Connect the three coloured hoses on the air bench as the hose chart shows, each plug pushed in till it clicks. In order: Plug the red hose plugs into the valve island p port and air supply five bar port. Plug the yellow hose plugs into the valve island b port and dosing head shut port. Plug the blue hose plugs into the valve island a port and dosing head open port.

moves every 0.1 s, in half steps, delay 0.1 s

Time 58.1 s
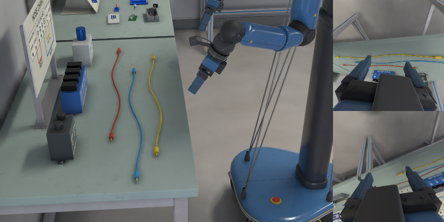C531 R534698747461592491488486402094e634662763 L521697619454587519468504405094e613666650

hold
B502501500
B506504500
B512508499
B519513499
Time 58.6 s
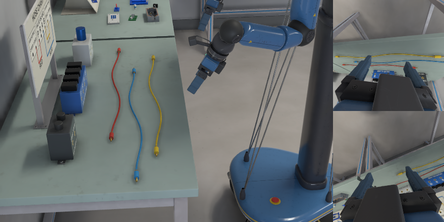C531 R533698747461592491488485402094e633662762 L520697618454587519468504405094e612666649

B525516499
B529519499
B533522499
B536524499
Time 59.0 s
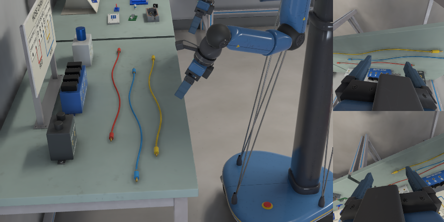C531 R522698738461592491487485402094e624662754 L508697610454587519468504405094e602666642

B538525499
B538526498
B538526498
B538525499
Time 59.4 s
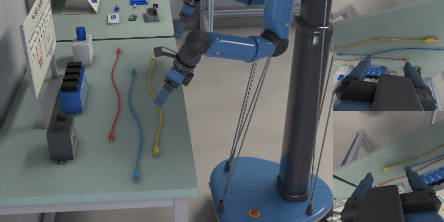C531 R508698728461592492487485402094e608662742 L494697599454587520468504405094e586666630

B536523499
B533521499
B528519499
B524516499
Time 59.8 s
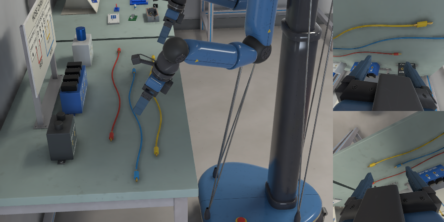C531 R491698716461592492486486402094e593662731 L476698587455587520467505406094e570666618

B518512499
B512508499
B506504500
hold
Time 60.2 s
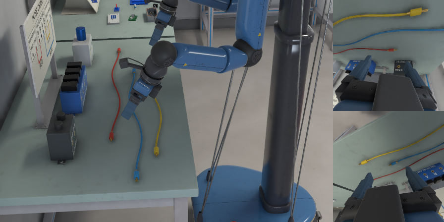C531 R484698711461592492486486402094e585662725 L469698582455587520467505406094e562666612

hold
hold
hold
hold
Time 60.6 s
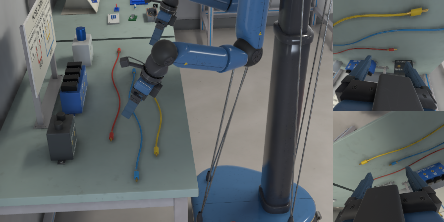C531 R484698711461592492486485402094e584662725 L470697583454587520467504406094e562666612

hold
R497502502499506498500 L500502500499502498500
R496504508496516498500 L500502500495504496500
R489506513495530496500 L498506501491506494500
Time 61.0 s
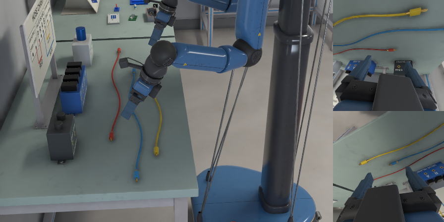C531 R484698711461592493483485403094e584662725 L469698582455587520466504406094e561666612

R485510516494544495500 L497510502489510491500
R479512523492558496500 L494514499485512489500
R474514526490568497500 L493514498481516487500
R474514526489572498500 L494514499479518485500
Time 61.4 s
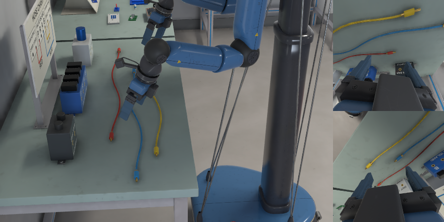C531 R480701715463593501448480417094e580663724 L469700582463592513459497409094e559665611

R476514528490574500500 L496514501481518484500
R474512529490576503500 L494514499479518485500
R476512528492576506500 L494512499478518484500
R476510528493574508500 L494512499478518484500
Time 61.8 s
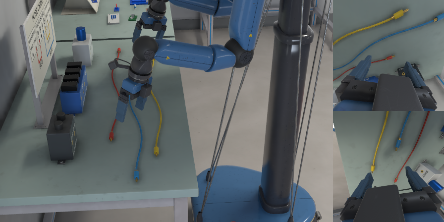C531 R474704722467593514412474461094e572665723 L467704582476597503445489417094e554665610

R474508526493574510497 L494510499479520485497
R474508526493574515500 L494510499478520487500
R476508525495574516491 L493508500478520487491
R476506525496572518500 L494506502478520487500
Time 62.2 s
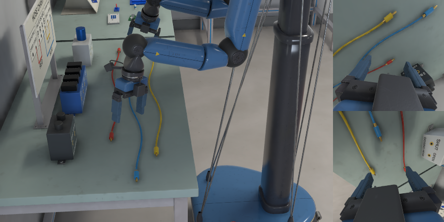C531 R468706728470591528408465516094e565665722 L466706582486598489432483429089e550664610

R476506525495572521483 L491506501478520487492
R474504526495572524500 L490504503478520487500
R474502526497570527491 L490504503478520484491
R476502525498570528500 L490502503477522485500
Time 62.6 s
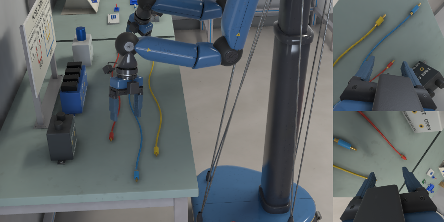C531 R463707733474589538432455557077e557666721 L464707582493597475421480442077e546664611

R477502522500568530490 L488500504478522487491
R477500522499568533500 L488500507478522487500
R477498522500566537492 L486498508478522487491
R474498522501564539500 L486498508476522488500
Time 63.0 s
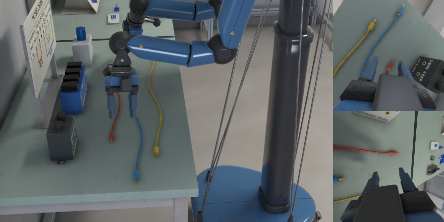C531 R457707738478582552489445583051e550665720 L461708583499591457409481462052e542663612

R475498520501564542494 L484498509475522486494
R474496519502562543500 L481496511475522486500
R474496519503560545496 L479494513476522488496
R476496518503558548500 L482494516476522488500
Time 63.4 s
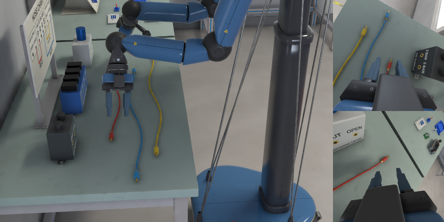C531 R451707743480575564545449573040e543664719 L457707585499581441403486482040e538662615

R475494516502556550500 L480492517476520488500
R473492514503554552500 L480492520475520489500
R475492513503550552500 L479492523475522489500
R479492513504542546500 L481494521479520491500
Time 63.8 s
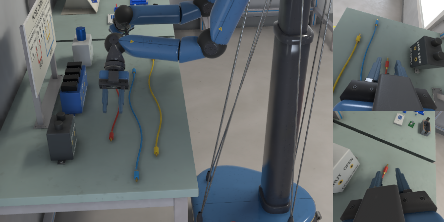C531 R446706747483566573586474543040e535662718 L453705590496568427400494500040e534660619

R484494509504534539500 L485494516482514493500
R489496505503522528500 L491496511488510494500
R492496503502512516500 L494498509493506498500
R498498501500506507500 L498498504497502500500
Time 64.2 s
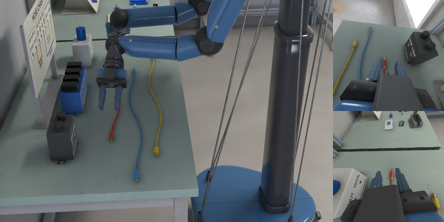C531 R442705748483560578597497523040e531661716 L450704593492560420400500510040e532659622

R500498500500502503500
hold
L500500500
R501502502 L500502500
R502508506500502500500 L501508492
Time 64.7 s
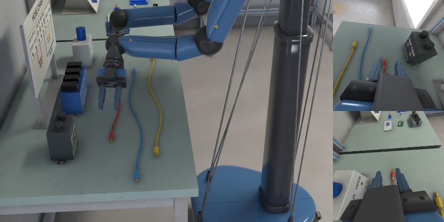C531 R442704749483559579598500521040e530661716 L449704593491559420401500511040e532659622

R502518513500504500500 L504518485500496500500
R501536522500512500500 L505536476500488500500
R503554528500522500500 L504554472500482500500
R502564523500522500500 L505566476500482500500
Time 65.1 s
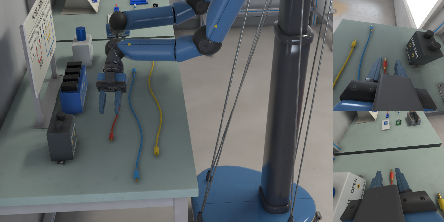C531 R442708751486559580598500518040e527660717 L450707591493559420400500508040e530658621

R501564514500516500500 L504566485500486500500
R501550509 L501552492500492500500
R502534503 L502534496
R504520499 L503518500
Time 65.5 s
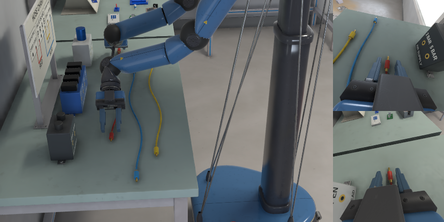C531 R442722755497558581600500504040e517655717 L451723586504558419400500496040e520654622

R502508499 L501508502
hold
L500502500
R500502500499500498460 L500502500502500499460
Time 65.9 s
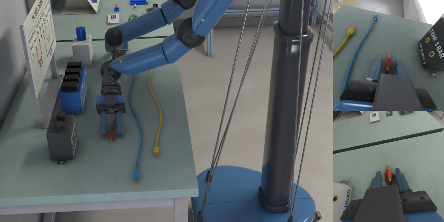C531 R443725755497559581600500504040e515654716 L451725586504559419400500496040e518652622

hold
hold
hold
R501500502500502500500 L500500500500500500500
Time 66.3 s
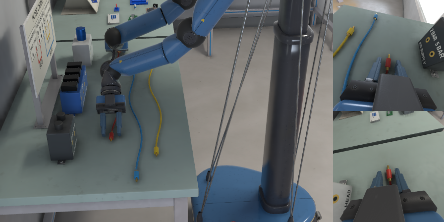C531 R443725755497559581600500504029e515654716 L451725586504559419400500496038e518652622

hold
hold
hold
L502500499
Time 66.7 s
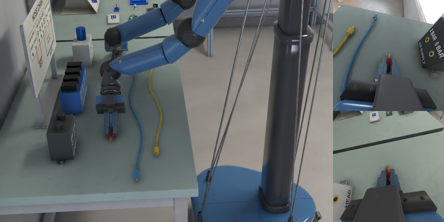C531 R443725755497559581600500503013e515654716 L451725586504559419400500496014e518652622

hold
hold
R498490497 L497492500
R495480489500498500500 L493484500
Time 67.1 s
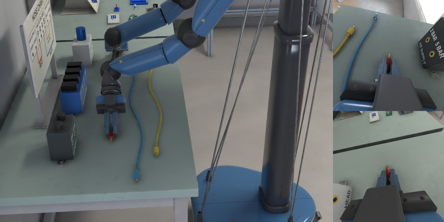C531 R443725756498559581600500503013e515654716 L451725586504559419400500496014e518653622

R490466473500496500500 L487472499500504500500
R487456452503492500500 L485464496498508501500
R485452425503482500500 L483462490498518501500
R485454405504470499500 L481462487497530500500
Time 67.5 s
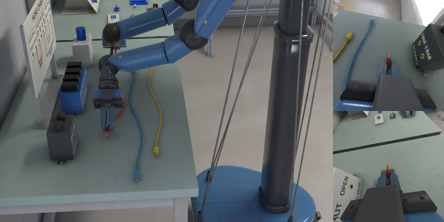C531 R440717747493558581600500509013e518655714 L448719586499559419400500501014e520654621

R485462395506460501500 L481466484497540500500
R487470391504454502500 L483472483498546501500
R487474388502452503500 L485476483497546502500
R489478384501452502500 L485480486497546502500
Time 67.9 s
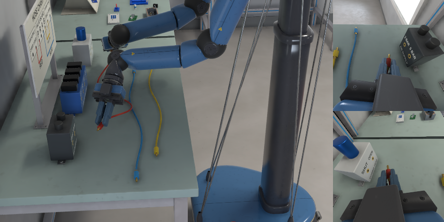C531 R437709723468556576592500539013e527659709 L444712582475558423405500531014e534660618

R490482381503454500500 L485484486498546501500
R490484378501454502500 L487486485498546501500
R490488378500454500500 L488488484500546500500
R492490377499454498500 L489488485500546500500
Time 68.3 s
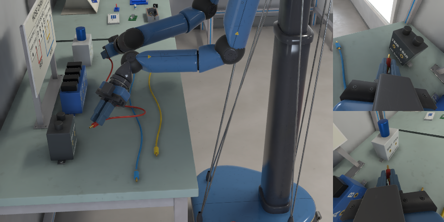C531 R435705697442554561573500569013e534661705 L440709579449557436422500562014e548664615

R494492376497452500500 L491490487500546500500
R496494379497452500500 L492492489500548500500
R498498385498452497500 L493494490502548499500
R497500391498452497500 L496496491500546497500
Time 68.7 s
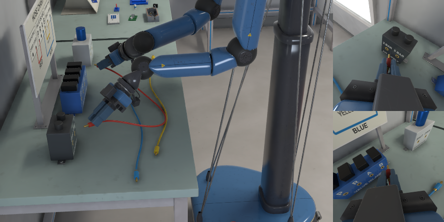C531 R434704669425555536543500590013e537661702 L438707576430558458449500586014e558665613

R496502396498454497500 L497498492499544498500
R498506402499454496500 L495500494500544500500
R499508414499460496500 L495502494502540499500
R501510430498468497500 L496502495500534497500
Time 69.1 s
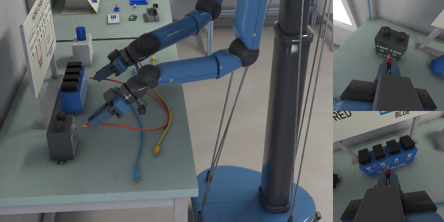C531 R434705647419558509510499600013e537660699 L438707574420558484480500598014e559665612

R499512451499478498500 L497504500499524498500
R497514472499486498500 L497504500500512500500
R497510490 L498504501500506500500
L501502502
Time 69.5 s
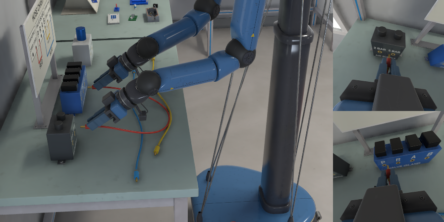C531 R433707637419559496495500600013e535659697 L437707573419559496495500600014e556665610

hold
hold
hold
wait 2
R498508497 L496508505
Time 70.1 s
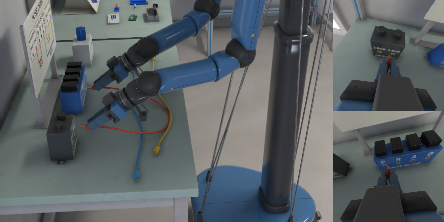C531 R433708637419559496495500600013e535659697 L437708573419559496496500600014e556665610

R496516491 L494518509
R492524486 L491526514
R491530484 L489530515
R489528485 L489528513500498500500
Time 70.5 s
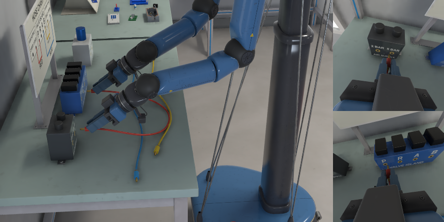C531 R432711635419559496495500600013e533657694 L436711575419559496496500600014e555665610

R489520488 L488520511
R488510494 L486508508
R487502499 L486502501
R484498499 L484500499
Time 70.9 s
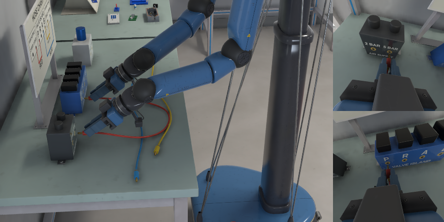C531 R430716633419559496495500600013e529655690 L433716577419559496495500600014e553665609

R484500499 L484498499
R484500499 L484498499
R483498500 L483500500
R479498498 L480500500
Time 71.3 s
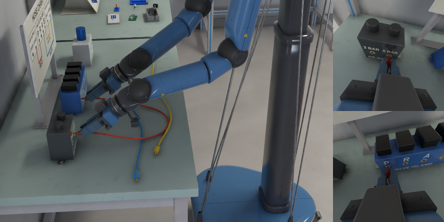C531 R427716633420559496495500600013e526653688 L430716577419559496495500600014e550664608

R473498497 L474500499
R473498497 L474500499
R470498497 L472500498
R466498498 L467500499
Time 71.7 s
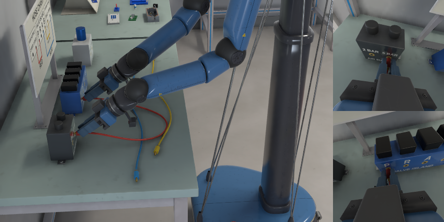C531 R425716633420560496495500600013e524651687 L428716577420560495494500600014e547664607

R466500498 L464500499
R470498497500500503500
hold
hold
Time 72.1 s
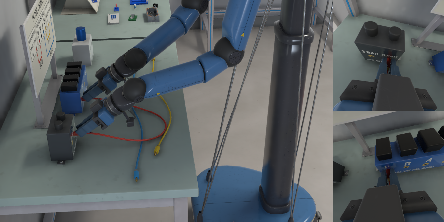C531 R424716633420561497495499600013e522649686 L427716577420560496494500600014e545663607

R484498499 L484500499
R496498498 L496500501
R503498500 L501500502
R506498501 L504500502
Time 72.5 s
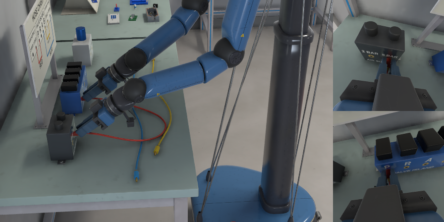C531 R424716633420560497495499600013e523651687 L427716577420560496495500600014e546664607

L504500502
hold
hold
R503498500500500500527 L501498502500502500526
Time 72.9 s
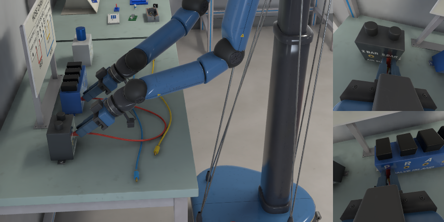C531 R424716633419559496495500600013e524651687 L427716577419559495495500600014e547664608

R500498500 L498498501
R500498500
hold
R507494502 L506492501
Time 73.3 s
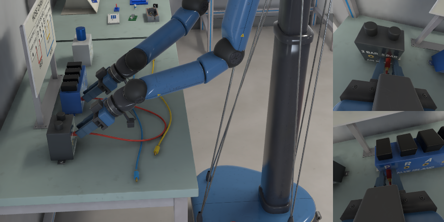C531 R424716633419559496495500600028e524651687 L427716577419559496495500600033e547664607

R515484507 L516482501
R531472522 L533472501500498500500
R548462542500504503500 L549464499501496502500
R561462567501514504500 L562462497500486503500
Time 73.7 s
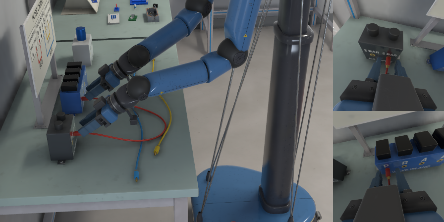C531 R426713634420559496495500600040e529655692 L429713577419559496495500600040e551664609

R565468589501524504500 L567466493500476503500
R565476603501536504500 L567476490500466503500
R561484611501544504500 L565486487500456503500
R558490614501548502500 L562492487500452503500
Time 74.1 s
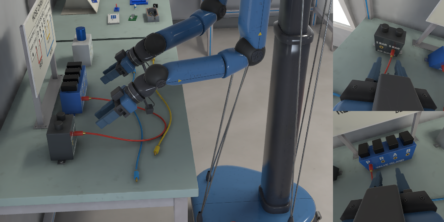C531 R441705653419557510512500599040e543663705 L445705576420558482478500597040e566666615

R559494615501550502500 L561494485500452503500
R559496618501550502500 L561496485498452501500
R560500620501550502500 L564498486500450500500
R560504620500550500500 L564502486502450499500
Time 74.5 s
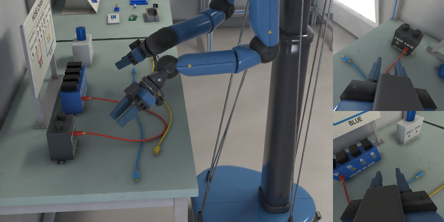C531 R454704678427556538546500589040e552665714 L459704573431557454444500583040e577665617

R559506618500550497500 L562506487502450499500
R555508613500550497500 L558508488502450499500
R553510607498552497500 L556512489503450498500
R551512597496552498500 L552514489505450496500
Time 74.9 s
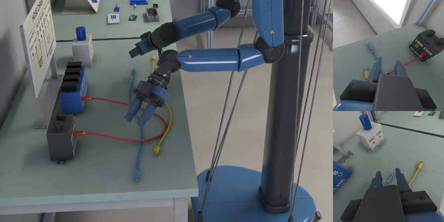C531 R467705704446558561575500566040e558666721 L473705570453557433418499557040e580664615

R546514587496548498500 L547516493505452496500
R540514575499542498500 L541518495505458496500
R532516561499536498500 L532516496504466499500
R522516541499524498500 L523516498504476499500
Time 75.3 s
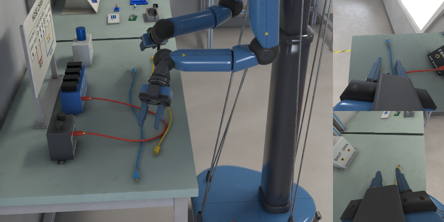C531 R477708723471560574593500536040e561666723 L483708568480560423403499525040e575665614

R514514522500512500500 L512516499503486498500
R507508510500506500500 L504510499
L503502500
L503500500500500500500
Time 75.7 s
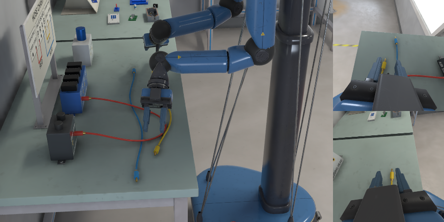C531 R481711729481561577597500524040e561666723 L486711568490562422401500513040e572665614

hold
R500502503 L500502500
R500510507500504500500 L502510496
R501520509500510500500 L505520494500502500500
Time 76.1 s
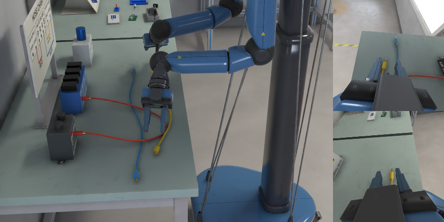C531 R480711729481561577597500524040e561666723 L487711568490562422401500513040e572665614

R501534512500520500500 L509536491500506500500
R502548513500526500500 L506550491500510500500
R504548509500518500500 L505550494
R502542503498508501500 L503542498500504500500
